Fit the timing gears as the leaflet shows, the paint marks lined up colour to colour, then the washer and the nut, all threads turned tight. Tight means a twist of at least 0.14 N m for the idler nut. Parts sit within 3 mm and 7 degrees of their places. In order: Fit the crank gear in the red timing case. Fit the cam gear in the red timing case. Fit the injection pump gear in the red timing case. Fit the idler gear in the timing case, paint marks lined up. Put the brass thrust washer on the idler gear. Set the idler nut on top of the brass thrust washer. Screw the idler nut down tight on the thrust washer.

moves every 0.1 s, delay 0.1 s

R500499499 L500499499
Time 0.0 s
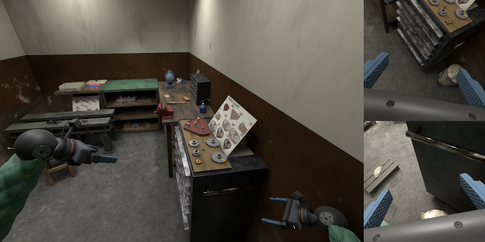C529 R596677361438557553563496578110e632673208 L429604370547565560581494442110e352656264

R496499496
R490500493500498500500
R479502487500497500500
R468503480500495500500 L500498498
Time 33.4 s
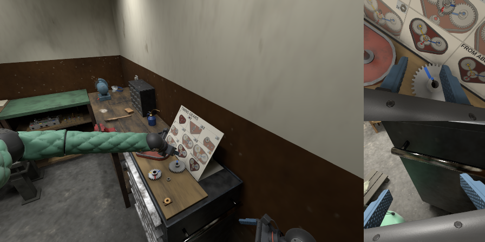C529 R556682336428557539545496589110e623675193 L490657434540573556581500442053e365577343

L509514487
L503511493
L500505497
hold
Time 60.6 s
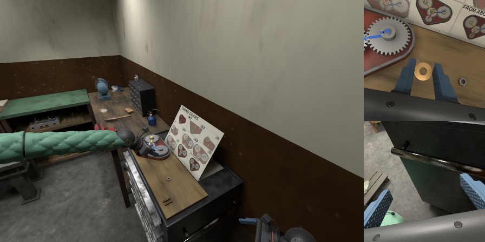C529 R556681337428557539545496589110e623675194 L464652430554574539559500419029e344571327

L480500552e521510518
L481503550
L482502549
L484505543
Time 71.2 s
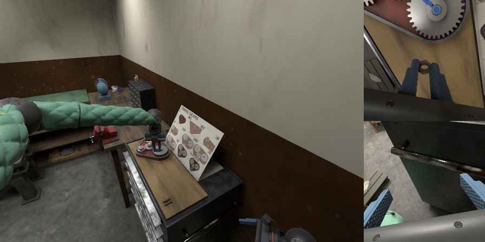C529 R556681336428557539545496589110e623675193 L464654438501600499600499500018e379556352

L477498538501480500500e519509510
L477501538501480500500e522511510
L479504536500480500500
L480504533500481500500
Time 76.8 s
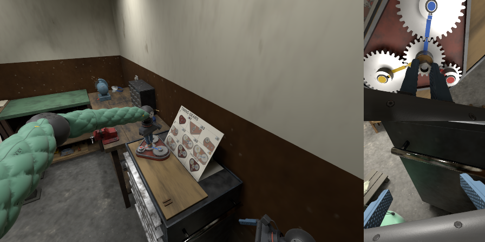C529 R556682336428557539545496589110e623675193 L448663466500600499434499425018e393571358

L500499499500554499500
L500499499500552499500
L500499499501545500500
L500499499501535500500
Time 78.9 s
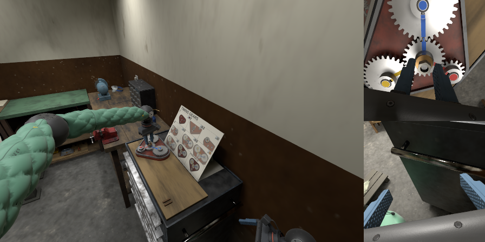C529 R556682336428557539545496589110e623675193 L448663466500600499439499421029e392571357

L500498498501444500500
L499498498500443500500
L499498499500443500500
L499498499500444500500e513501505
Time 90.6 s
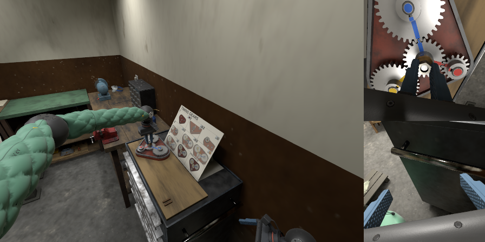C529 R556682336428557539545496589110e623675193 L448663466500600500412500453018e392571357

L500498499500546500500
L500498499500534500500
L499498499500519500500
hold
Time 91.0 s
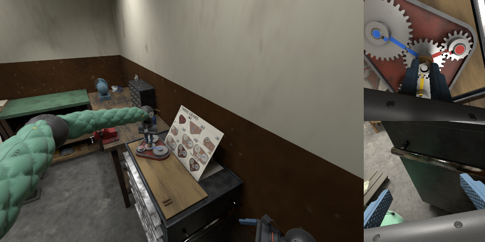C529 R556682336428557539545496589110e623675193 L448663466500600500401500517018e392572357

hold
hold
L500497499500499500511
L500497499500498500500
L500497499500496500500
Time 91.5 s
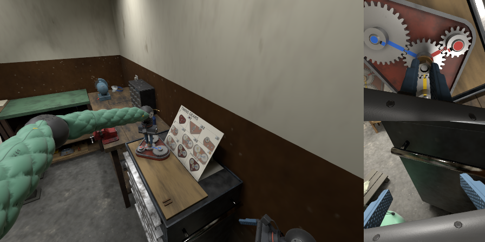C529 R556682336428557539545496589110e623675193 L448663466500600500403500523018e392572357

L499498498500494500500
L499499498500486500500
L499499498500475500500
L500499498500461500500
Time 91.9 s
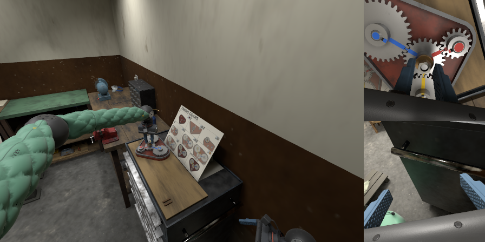C529 R556682336428557539545496589110e623675193 L448663466500600500400500508029e392572357

L500499498500450500500
L500498499501445500500
L499498499501444500500e511502505
L499498498500444500500
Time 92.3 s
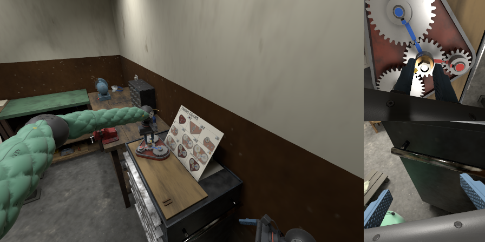C529 R556682336428557539545496589110e623675193 L448663466500600500413500451029e392571357

L500498498500445500500
L500498499500445500500
L499498499500444500500
L499498499500444500500e512502504
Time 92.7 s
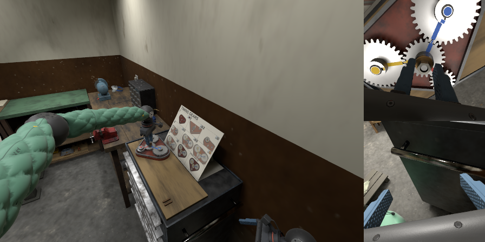C529 R556681336428557539545496589110e623675193 L448663466500600500474499403029e392570357

L499498499501444500500
L500497499501444500500
L500498498500443500500
L500498498500443500500
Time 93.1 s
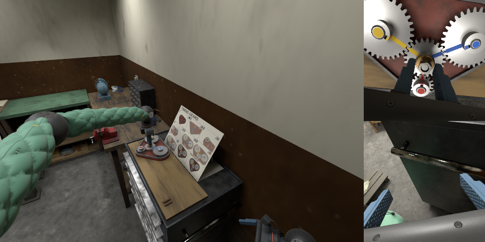C529 R556682336428557539545496589110e622675193 L448664466500600500550500414029e392569357

L499499498500443500500e512502505
L499499499500444500500
L500498499500444500500
L500498498500444500500
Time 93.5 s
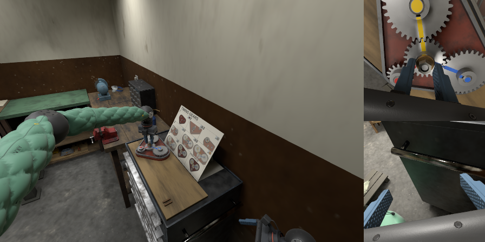C529 R556682336428557539545496589110e623675193 L448663466500600500597500477029e393568358

L500498498500444501500
L499498499500444501500
L500498499500444500500e513500504
L499498499500443500500
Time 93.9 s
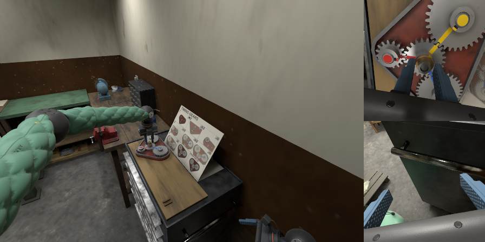C529 R556682336428557539545496589110e623675193 L448664466500600500585500552029e393567358

L500498498500445500500
L500499498500445500500
L500498498500445500500
L499498499500454500500
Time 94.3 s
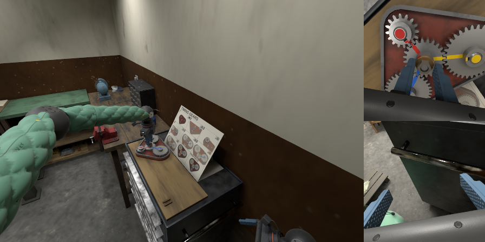C529 R556682336428557539545496589110e622675193 L448664466500600500522500598029e394565358

L499498499500466500471
L500498499500483500500
hold
L499498498500502500500
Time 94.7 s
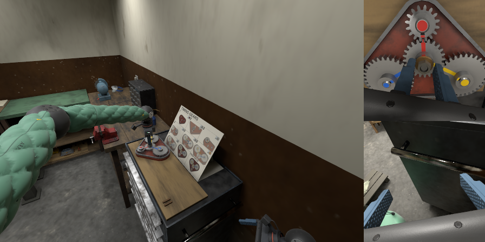C529 R556682336428557539545496589110e623675193 L448664466500600500473500596026e394564359

L499498499500505500500
L499498499500514500500
L499498499500525500500
L499498499500539500500
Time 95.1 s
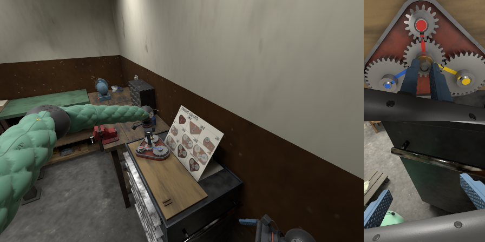C529 R556682336428557539545496589110e622675193 L448664466500600500481501598018e394564359

L499498499501550500500e509507503
L499498499501556500500
L499498499500557500500
L499498499500557500500
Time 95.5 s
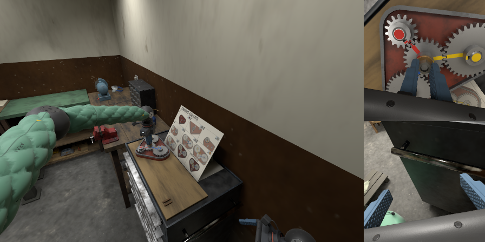C529 R556682336428557539545496589110e622675193 L448664466500600500543500590018e394565358

L499498499501556500500
L499498499501556500500
L499498499500556500500
L499498499500555500500
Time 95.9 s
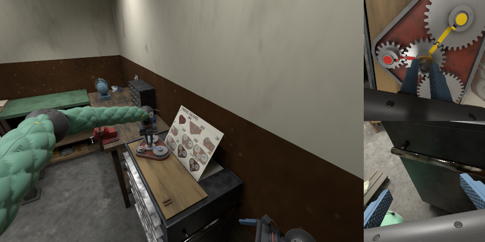C529 R556682336428557539545496589110e622675193 L448664466500600500595500531018e393567358

L500498499500556499500
L500498499500556499500e510508503
L500498499500556500500
L500498499500557500500
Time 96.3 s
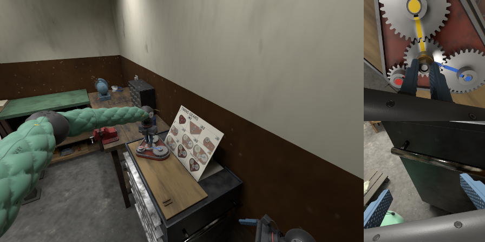C529 R556682336428557539545496589110e623675193 L448664466500600500589500455018e393569358

L500498499500556499500
L500498499500557499500
L499498499500556499500
L500498499500555500500
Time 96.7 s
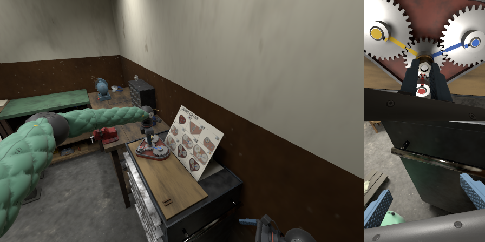C529 R556682336428557539545496589110e623675193 L448664466500600500529500404018e392570357

L500498499500556500500e511505503
L500498499500557500500
L500498499500556500500
L500498498500556499500
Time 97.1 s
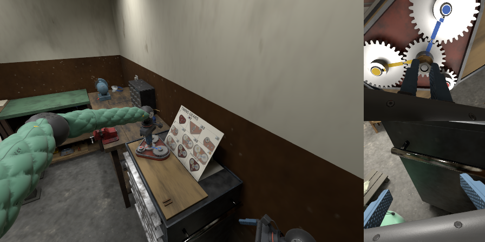C529 R556682336428557539545496589110e623675193 L448664466500600500452500412018e392570357

L500498498500556499500
L500498498500556500500
L500498498500554500500
L500498498500545500500
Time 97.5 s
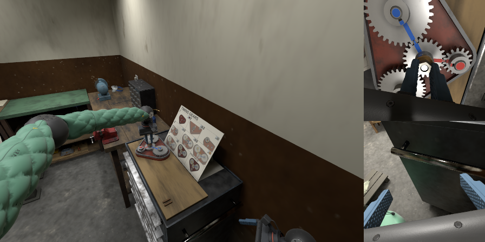C529 R556682336428557539545496589110e623675192 L448664466500600500404500473018e392572357

L500498498500534500500
L500498498500519500500
hold
hold
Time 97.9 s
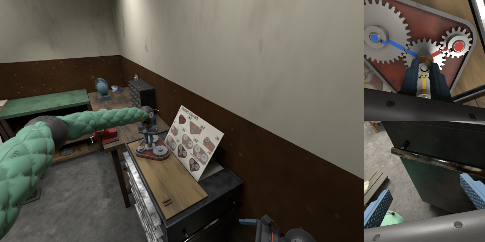C529 R556682336428557539545496589110e623675192 L448664466500600500402500522018e391573357

hold
L499498498500499500511
L499499498500498500500
L499499498500496500500
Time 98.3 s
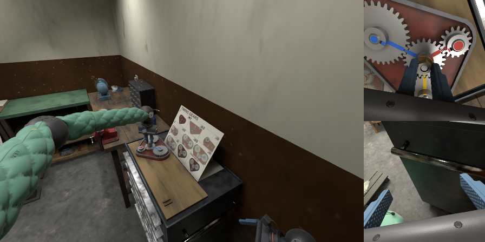C529 R556682336428557539545496589110e623675192 L448664466500600500403500523029e391573357

L500499499500494500500
L500498499500486500500e513502505
L500498499500475500500
L499498499500461500500
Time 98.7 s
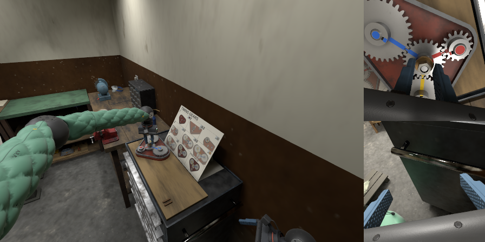C529 R556682336428557539545496589110e623675193 L448664466500600500400500508029e392573357

L499499498500451500500
L499499498500445500500
L500498499500443500500
L500498499500443500500e513502505
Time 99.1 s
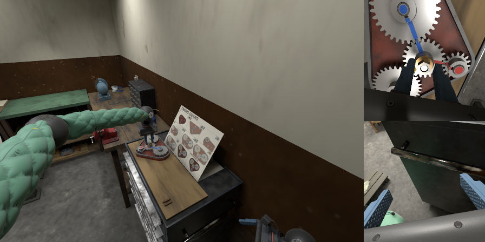C529 R556682336428557539545496589110e623675193 L448664466500600500418500443029e392572357

L500498498500443500500
L500498498501444500500
L499498498501445500500
L499498499500444500500
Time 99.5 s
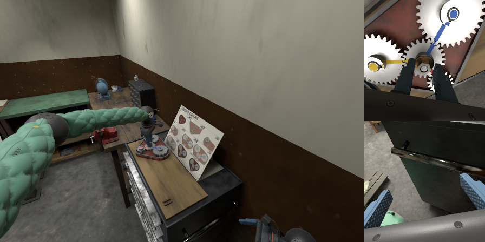C529 R556682336428557539545496589110e623675193 L448664466500600500484500401029e392570357

L499498499500444500500
L500498499500444500500e513502505
L500498499500444500500
L500498499500445500500
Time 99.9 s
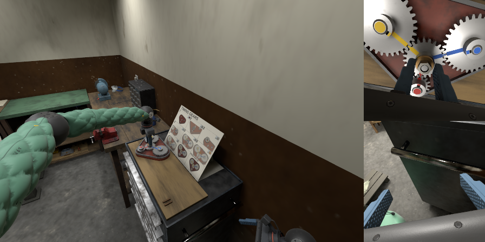C529 R556682336428557539545496589110e623675193 L448664466500600500560500420029e392569357

L499499498500445500500
L499498498500444500500
L499498498500444500500e512502505
L500498498500445500500
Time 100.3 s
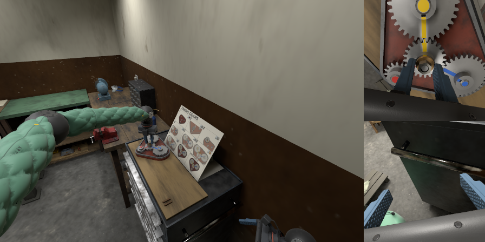C529 R556682336428557539545496589110e623675193 L448664466500600500600500497029e393568358

L500498499500445501500
L500498499500444501500
L500498499500444500500
L500498498500445500500e513501505
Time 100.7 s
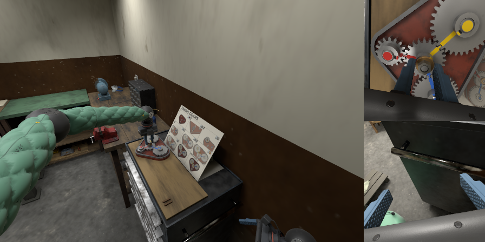C529 R556682336428557539545496589110e623675193 L448664466500600500573500569029e393566358

L499498498500444500500
L500498499500444500500
L499499498500446500500
L500499499500455500500
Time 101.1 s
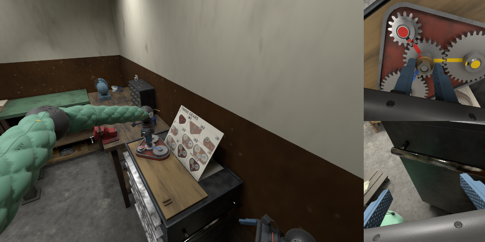C529 R556682336428557539545496589110e623675193 L448664466500600500512500599029e394565358

L499498499500466500471
L500498499500482500500
L499498498500494501500
L500498499500502500500
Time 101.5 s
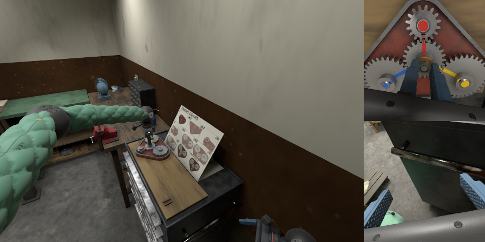C529 R556682336428557539545496589110e623675193 L448664466500600500472501596018e394564359

L500498499500506500500
L500498499501514500500
L499498499501525500500
L499498499500538500500
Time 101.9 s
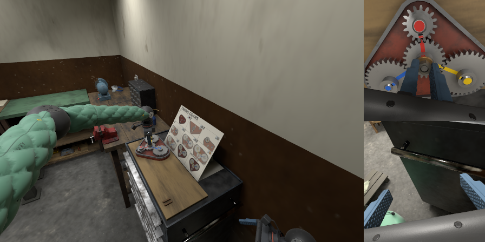C529 R556682336428557539545496589110e623675193 L448664466500600500491500600018e394564358

L500498499500547500500
L500498499500552500500e510508502
L500498499500554500500
L500498499500554500500
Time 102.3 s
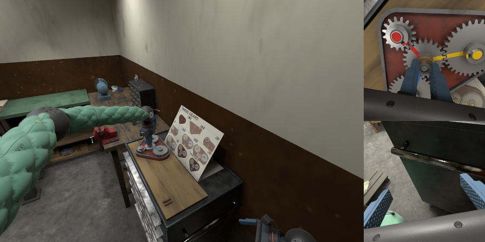C529 R556682336428557539545496589110e623675193 L448664466500600500550501587018e394566358

L500498498500554499500
L500498498500554499500
L499498498500554500500
L500498498500553500500
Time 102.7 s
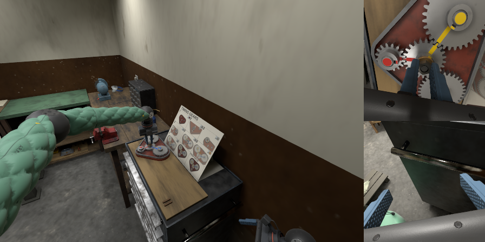C529 R556682336428557539545496589110e623675192 L448664466500600500596500529018e393567358

L500498498500554500500
L500498499500553500500e511508503
L499498498500553499500
L499498498500553499500
